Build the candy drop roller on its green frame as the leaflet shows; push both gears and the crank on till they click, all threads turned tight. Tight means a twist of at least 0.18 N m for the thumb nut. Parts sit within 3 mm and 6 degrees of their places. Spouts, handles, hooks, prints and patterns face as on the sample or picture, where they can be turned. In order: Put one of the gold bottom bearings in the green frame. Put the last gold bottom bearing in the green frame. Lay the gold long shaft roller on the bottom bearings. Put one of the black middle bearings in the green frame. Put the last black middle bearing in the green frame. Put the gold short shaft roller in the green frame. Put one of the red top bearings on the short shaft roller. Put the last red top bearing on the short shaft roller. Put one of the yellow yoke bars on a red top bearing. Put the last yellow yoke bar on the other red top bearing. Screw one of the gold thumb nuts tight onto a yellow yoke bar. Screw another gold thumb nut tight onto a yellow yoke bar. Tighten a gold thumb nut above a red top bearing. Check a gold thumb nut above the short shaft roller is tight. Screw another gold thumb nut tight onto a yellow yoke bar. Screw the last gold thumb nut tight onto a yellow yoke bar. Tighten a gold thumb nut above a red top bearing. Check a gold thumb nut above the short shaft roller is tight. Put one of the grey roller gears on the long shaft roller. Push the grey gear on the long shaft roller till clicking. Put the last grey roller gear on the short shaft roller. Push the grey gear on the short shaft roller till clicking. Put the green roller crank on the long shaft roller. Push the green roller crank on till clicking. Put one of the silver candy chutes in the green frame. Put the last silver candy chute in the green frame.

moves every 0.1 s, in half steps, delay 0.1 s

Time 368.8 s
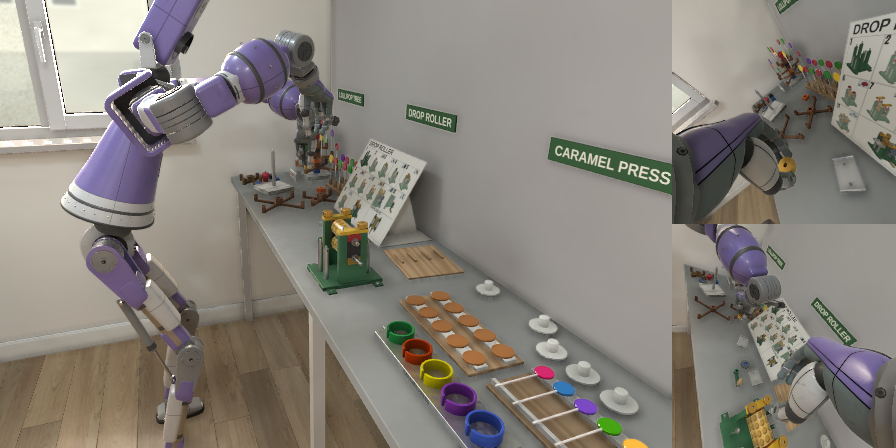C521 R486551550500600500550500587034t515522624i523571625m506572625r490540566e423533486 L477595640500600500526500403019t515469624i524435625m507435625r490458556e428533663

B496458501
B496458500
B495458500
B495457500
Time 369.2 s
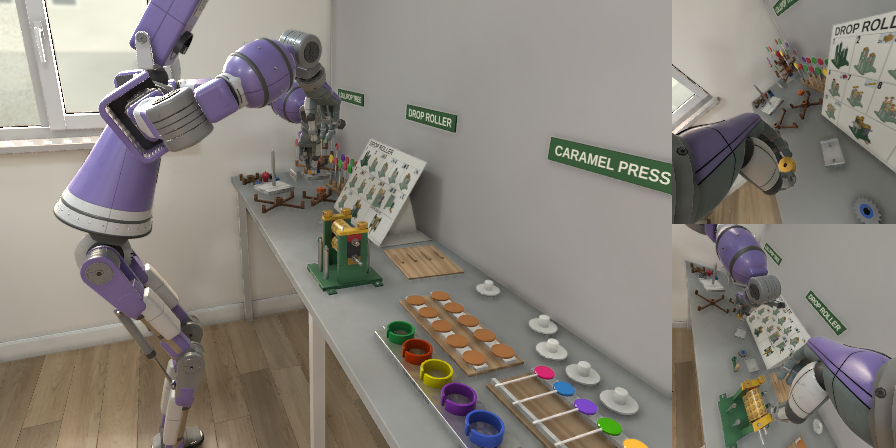C521 R490551533500600500550500587034t515522624i523571625m506572625r490540566e428533470 L481595623499600500526501404019t515469624i524435625m507435625r490458556e433533646

B495457500
B496457500
B496456501
Lt502485495r500499500 B496456501
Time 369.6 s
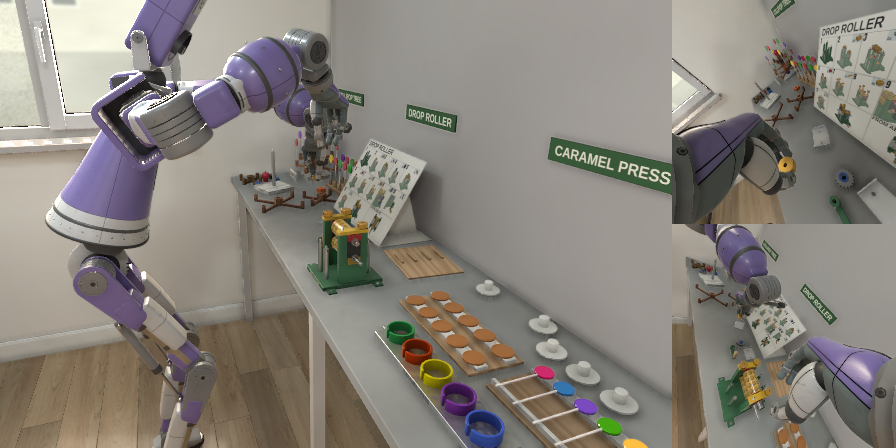C521 R494551516500600500550500587034t515522624i523571625m506572625r490540566e432533453 L485595606500600500526500403019t515469624i524435625m507435625r490458556e437533629

B496458500
B495458500
B495459500
B496460501
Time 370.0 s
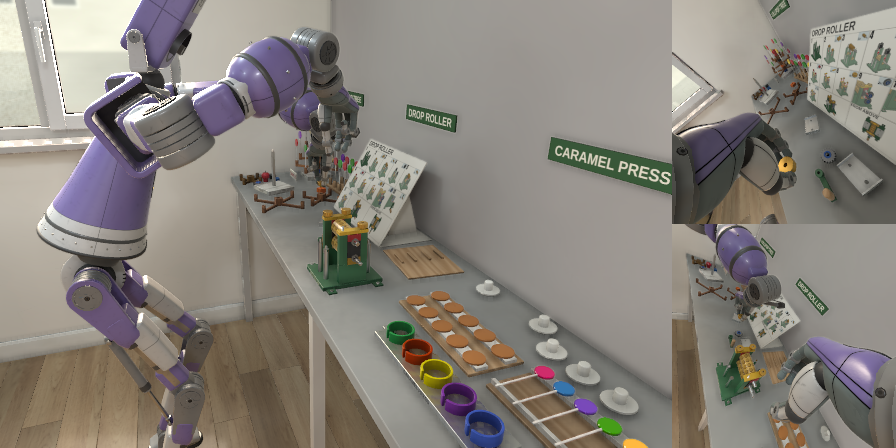C521 R499551499500600500550500587034t515522624i523571625m506572625r490540566e437533436 L490595589499600500526501404019t516469624i524435625m507435625r490457556e441533612

B496461500
B496461500
B496462500
B497463501
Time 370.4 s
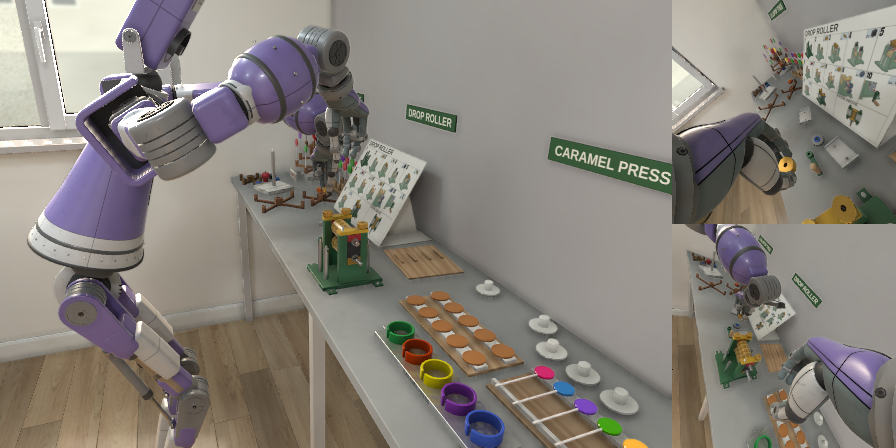C521 R503551484500600500550500587034t515522624i523571625m506572625r490540566e441533420 L494595573499600500526501404019t516469624i524435625m507435625r490457556e445533596

B497465500
B496467500
B496467500
B497469501
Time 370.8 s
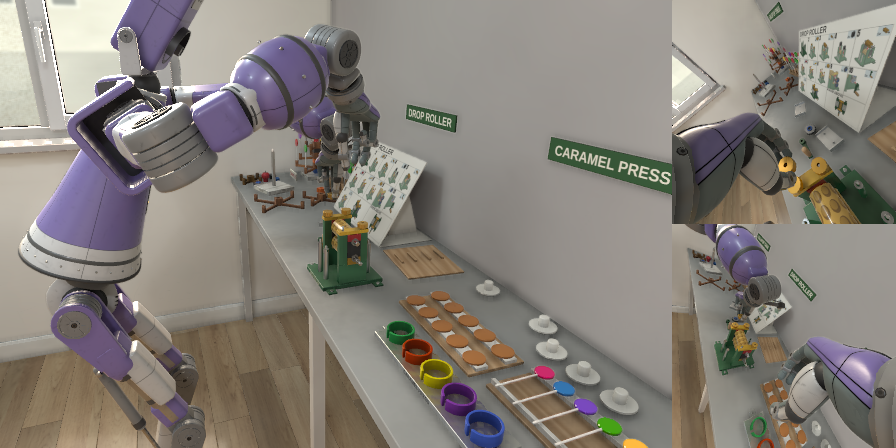C521 R507551470500600500550500587034t515522624i523571625m506572625r490540566e445533406 L498595559499600500526501404019t516469624i524435625m507435625r490457556e449533582

B497471500
B497473500
B497474500
B498476500
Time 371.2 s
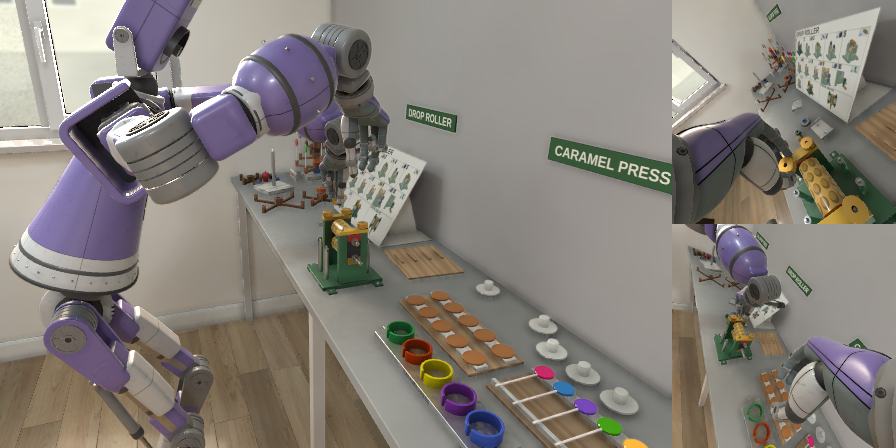C521 R510551458500600500550500587034t515522624i523571625m506572625r490540566e448533394 L500595548499600500527501404019t516469624i524435625m507435625r490457556e452533570

B498478500
B498481500
B498483500
B498485500
